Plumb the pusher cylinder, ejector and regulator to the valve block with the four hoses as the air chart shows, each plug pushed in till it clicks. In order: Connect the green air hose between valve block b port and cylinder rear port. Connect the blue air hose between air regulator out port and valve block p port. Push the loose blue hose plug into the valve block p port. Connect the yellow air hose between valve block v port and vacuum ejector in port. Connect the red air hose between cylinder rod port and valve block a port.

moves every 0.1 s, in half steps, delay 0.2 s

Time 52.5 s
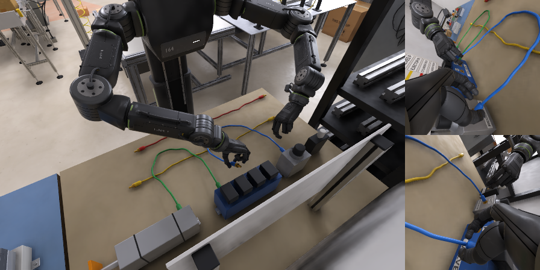C551 R519648338516594470591498542025t513514604i518539597m505565605r492534556l482533550e423583349 L564644365513594470586504550026t512480604i520442605m505442605r492466555l482467550e586587460

Ri499509501 B473476500
Ri499504501 B481483500
hold
hold
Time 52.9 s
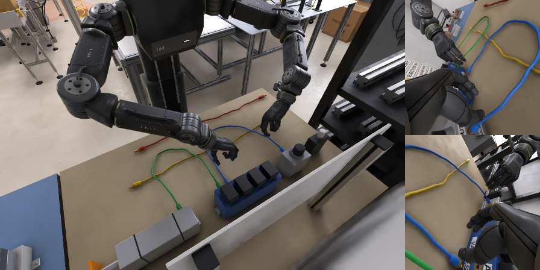C551 R507648342516594470590498543038t513514604i521563605m505565605r492534556l482533550e410583352 L552644370513594470586504551026t512480604i520442605m505442605r492466555l482467550e574587464

hold
hold
hold
hold
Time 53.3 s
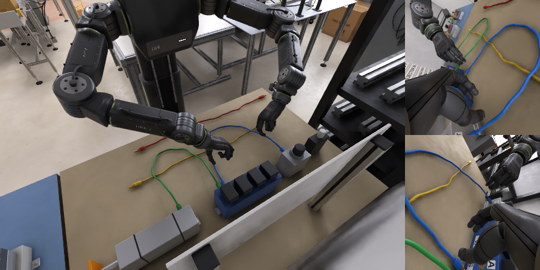C551 R506649342515594471590499543039t513514604i520565606m505565605r492534556l482533550e409584353 L552646369512595470586505551026t512480604i520442605m505442605r492466555l482467550e571587464

hold
hold
hold
hold
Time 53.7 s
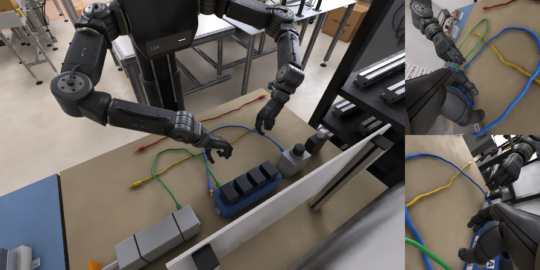C551 R505648342516594470590498543039t513514604i520565606m505565605r492534556l482533550e408583353 L550644370513594470586504551026t512480604i520442605m505442605r492466555l482467550e571587465

hold
hold
hold
hold
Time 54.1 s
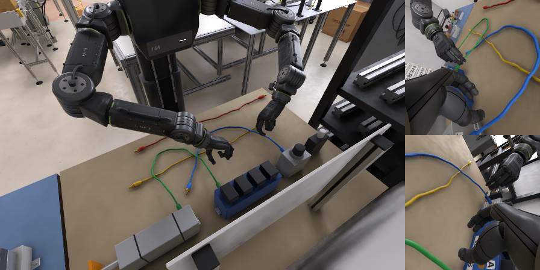C551 R505649342516594471590498543039t513514604i520565606m505565605r492534556l482533550e408583353 L550645370513594470586504551026t512480604i520442605m505442605r492466555l482467550e571587465

R498498503i500499500
R489494519501506498500t500505501i500494500m500495500 L502496504
R479490536503514499500 L505492508
R469488556504526500500m500495500 L510486511
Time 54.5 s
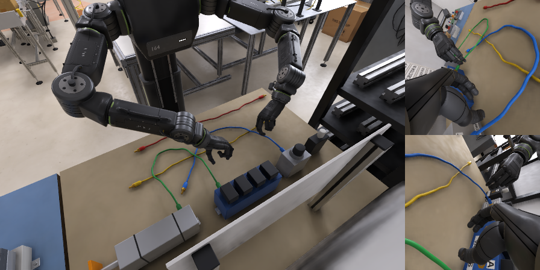C551 R505649342516594471590498543039t513514604i520565606m505565605r492534556l482533550e408583353 L550645370513594470586504551026t512480604i520442605m505442605r492466555l482467550e571587465

R463488571506538501500t500505499i500496499 L512484514
R459490578509552501500t501517496i499491498m500492498r500500498l500500499 L518482517
R459492578510562499500t500501500i500499500m500499500r500500499l500500501 L522484522
R461496574511568497500i500503501l500500501 L524484526
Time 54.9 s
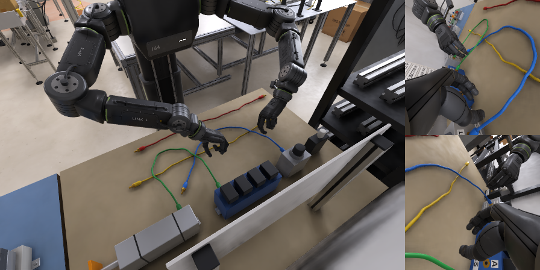C551 R501647350512595471595498531027t513519605i520558605m505559605r492534556l482533550e403583353 L552643371513594470586504551026t512480604i520442605m505442605r492466555l482467550e572586466

R465502567509570496500r500500501 L525484529
R468510562509570496500i500502500 L527484532
R471518557509570496500 L531484537
R474538552509562496500 L540484550
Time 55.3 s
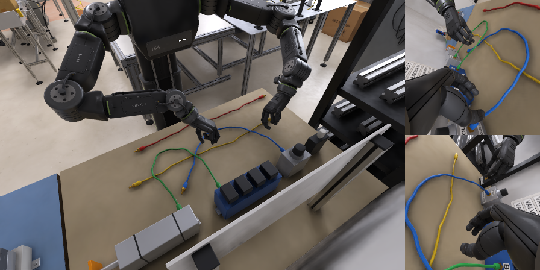C551 R494647362502597474600497495024t513522605i520558606m505558605r492534555l482533550e398592356 L556641375513594470586504551026t512480604i520442605m505442605r492466555l482467550e573585470

R476556544508550498500e517558526 L549482562
R482570534504532500500 L551484570
R488572521 L547486570
R493562512 L538490557
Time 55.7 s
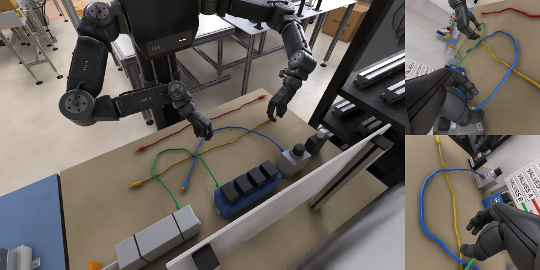C551 R489652371496598480591496460025t513521605i520558605m505558605r492534556l482533550e400603361 L563638382513594470586504551026t512480604i520442605m505442605r492466555l482467550e574583478

R494546506 L528492542
R496528502
L506496510
hold
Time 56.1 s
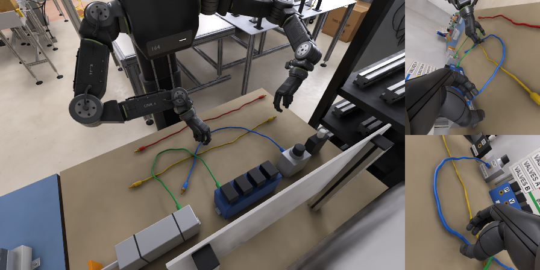C551 R488663374494598481588497453025t513520605i520558605m505558605r492534556l482533550e401608364 L570636392513594470586505551026t512480604i520442605m505442605r492466555l482467550e574581487

L499498502
hold
hold
Rt500506500i500495500m500495500
hold
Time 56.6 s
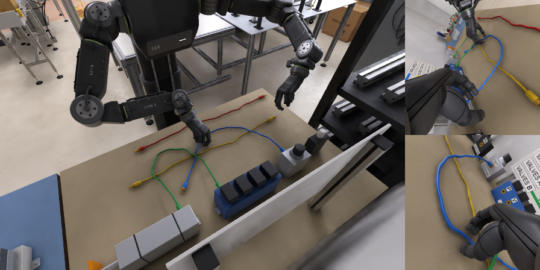C551 R488664374494598481588497453025t512520605i520558605m505558605r492534556l482533550e401609364 L571636394513594470586505551026t512480604i520442605m505442605r492466555l482467550e574581488

Rt500507500i500495500m500495500
Rt501506500i500495500m500495500
Rt500505500i500494500m500495500
Rt500506500i500494500m500495500
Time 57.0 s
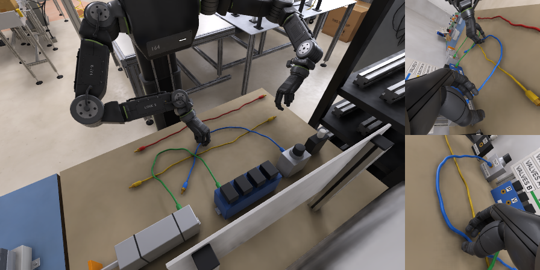C551 R488664374494598481588496453015t512526605i520554606m505553605r492534556l482533550e401609364 L571636394513594470586505551026t512480604i520442605m505442605r492466555l482467550e574581488

Rt500506500i500493500m500495500
Rt500506500i500493500m500495500
Rt500507500i500492499m500494500
Rt500509499i500491498m500494499
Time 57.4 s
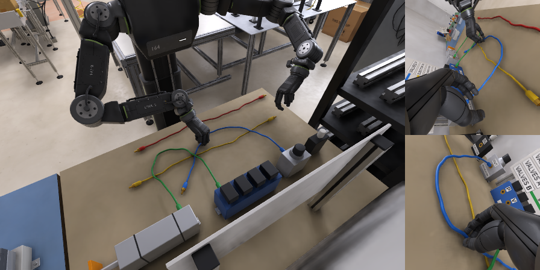C551 R488664374494598481588496453004t513532605i520549607m505547606r492534556l482533550e401609364 L571636394513594470586505551026t512480604i520442605m505442605r492466555l482467550e574581488

Rt500508498i499490497m500492498
Rt500511497i498494498m500495497
Rt501519494i497491497m499492496r500500498l500500498
Rt502526491i496488496m499489494
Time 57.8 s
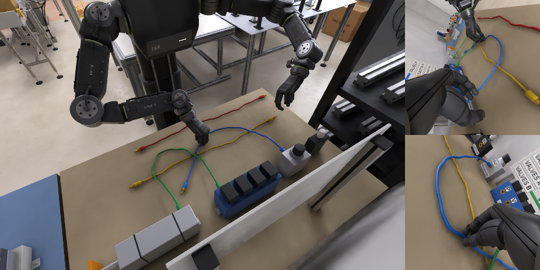C551 R488664374494598481588496453002t513531607i522545606m506545607r492534556l482533550e401609364 L571636394513594470586505551026t512480604i520442605m505442605r492466555l482467550e574581488

R502502501t502528489i496487495m499488493r500500497l501500498
R511496504l501500498
R531490507r500500498
R551486507r500500498l500500498
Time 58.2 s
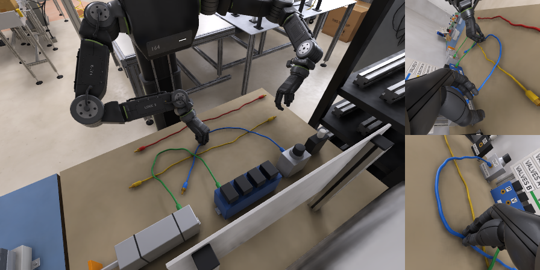C551 R489664374494598481588496453000t513532606i522543606m507545607r492534553l482533548e401609364 L571636394513594470586504551026t512480604i520442605m505442605r492466555l482467550e574581488

R569482509t501523493i496492497m497491496r500500498l500500498e570500500
R581482508t500518495i497494498m497493497r500500498e581498501
R588482508501500498500r500500498l500500498
R591480507t502520494i498492497m498493496r500501498
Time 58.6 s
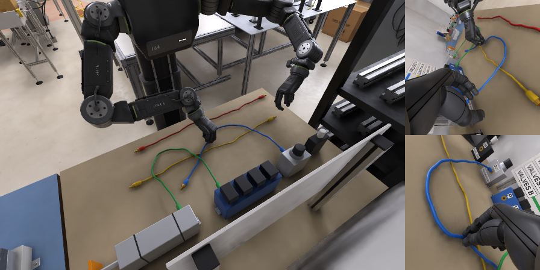C551 R498662375493598481588497453000t513532606i520544606m507544607r492533551l482533546e408610364 L571636394513594470586504551026t512480604i520442605m505442605r492466555l482467550e574581488

R591478507t502522493i498492497m499492495l500501498
R590476509t503524492i498491496m499491495r500501499
R588472508t503526491m499490495r500501499
R587470510t503528490i497490496m499489494l500501499e581482520
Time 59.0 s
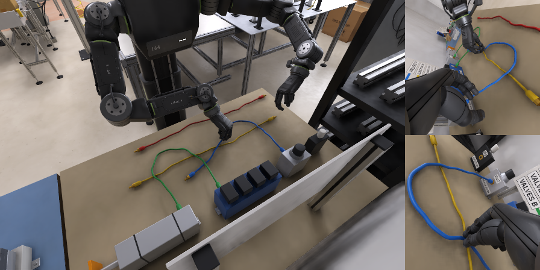C551 R513659376493598482588497453000t512532606i520542606m506544606r492534549l482534544e423610366 L571636394513594470586504551026t512480604i520442605m505442605r492466555l482467550e574581488

R585466509t503529489e583476521
R584458511r499501499
R579452512
R572442515
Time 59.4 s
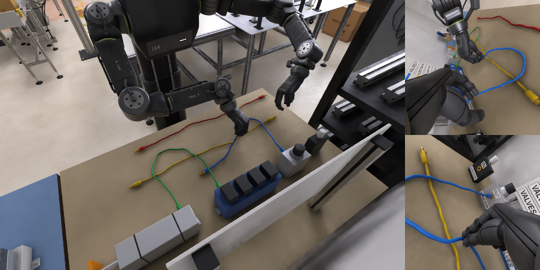C551 R528655377493598482588497453000t512532606i521541605m508544606r492535548l482535543e437607369 L571636394513594470586504551026t512480604i520442605m505442605r492466555l482467550e574581488

R563436516e566444514
R551430516t502523493i497494498m497491496e559424502
R536432514t501518495i497496499m497493497e548416494
R521440512t502520494i497496498e533426492
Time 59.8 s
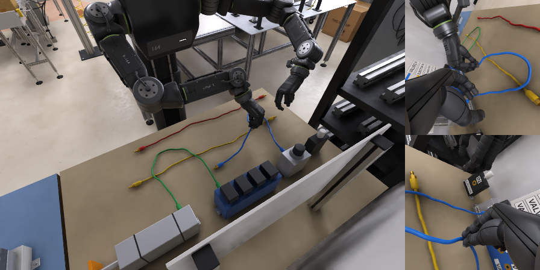C551 R541645379494598482588497453000t512532606i521541605m508544606r491536547l482535543e449602373 L571636394513594470586504551026t512480604i520442605m505442605r492466555l482467550e574581488

R508454510t502519495e520444493
hold
hold
hold
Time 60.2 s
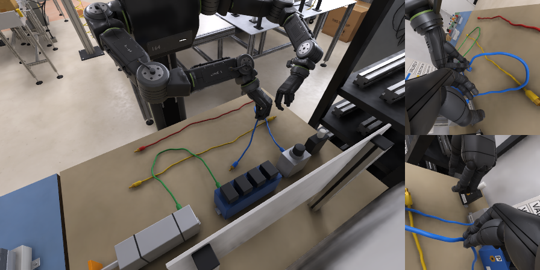C551 R545636381494598481588496453000t510531606i519540605m505543607r491536547l482535543e455589372 L571636394513594470586505551026t512480604i520442605m505442605r492466555l482467550e574581488

hold
hold
Rl500500501
R498500499
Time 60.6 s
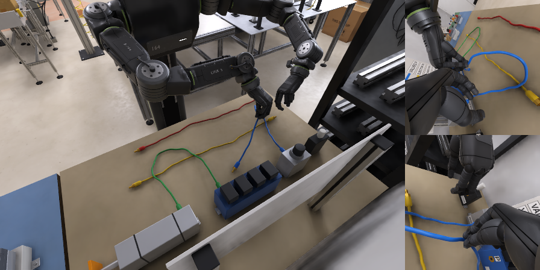C551 R545636381494598482588497453000t510531606i519540605m505543606r491536547l482535543e456587371 L571636394513594470586505551026t512480604i520442605m505442605r492466555l482467550e574581488

hold
hold
hold
R484504507500496500500
R470512515500492500500
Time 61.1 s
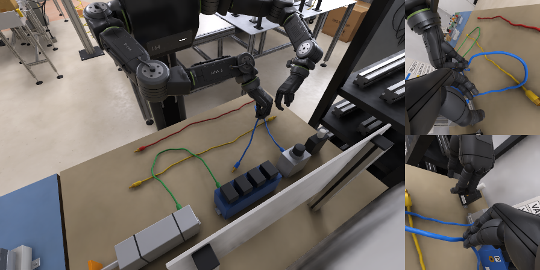C551 R545636381494598482588497453000t510531606i519540605m505543606r491536547l481535543e456587372 L571636394513594470586505551026t512480604i520442605m505442605r492466555l482467550e574581488

R451526527500486500500e472498476
R437540535500480500500e463496471
R429554542500472500500t503520494e455506471
R426564542500468500500t504522494i499495498m499493496l501500500e448522474
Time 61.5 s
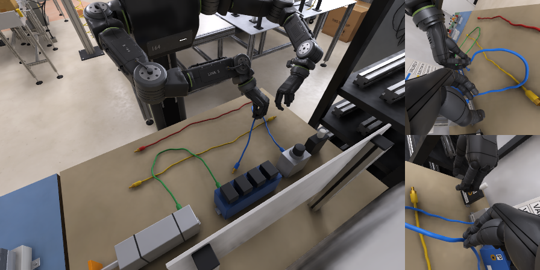C551 R541638383495598481590496457000t510531606i519540605m505543606r491536547l481535543e453588370 L571636394513594470586505551026t512480604i520442605m505442605r492466555l482467550e574581488

R429574542502466501500t504524493i499494498m499492496e443546482
R433578539502466501500t504526491i498493497m499491495l500500499e446550489
R440578534502470501500t505527491m500490495e455544494
R448576532500476500500t504521494i498495498m500493496
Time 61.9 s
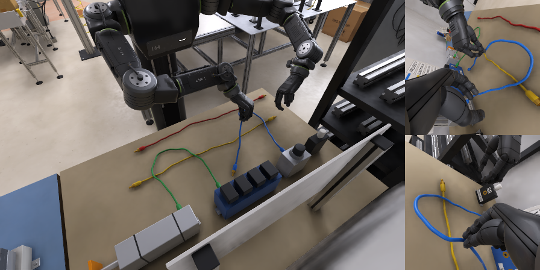C551 R530648390498598480596496473000t510531606i520540605m505543606r491536547l482535543e445591365 L571636394513594470586505551026t512480604i520442605m505442605r492466555l482467550e574581488

R460564525500484500500t504517495i498496498m500494496
R471548518502488501500t502512496m498494497
R482528510t502513495i498495498m499492496
Rt503515494m499491495
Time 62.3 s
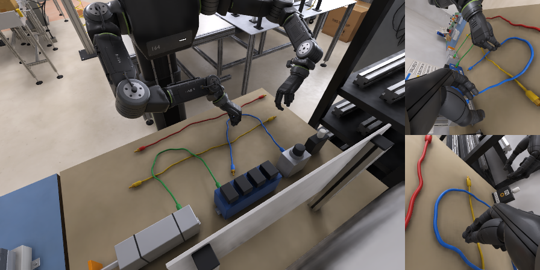C551 R522661395501598480599496487000t512539605i520540605m505543606r491536547l481535543e438598365 L571636394513594470586505551026t512480604i520442605m505442605r492466555l482467550e574581488

R495504501500500500500t501497500i500501501m501498499r500499502l501499502
Rr500499505l501498504
Rt501498500r500499506l501498505
Rt501502499i500501500m500497498
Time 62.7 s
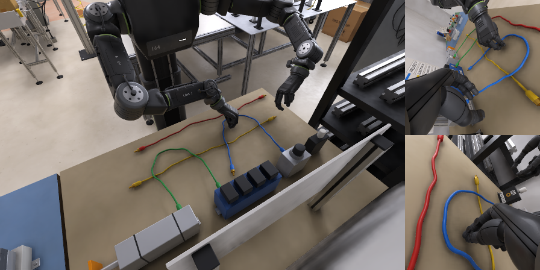C551 R520664396501598481599497490000t511539605i520541605m504543606r491535547l481535543e436600365 L571636394513594470586505551026t512480604i520442605m505442605r492466555l482467550e574581488

Rt502502499m500498498l500500502
Rt501496500i501507501m500504499r500500501l500500501
Rt501489500i501515501m500511500r500500502l500500501
Rt502485500i502518501m500514500l500500501
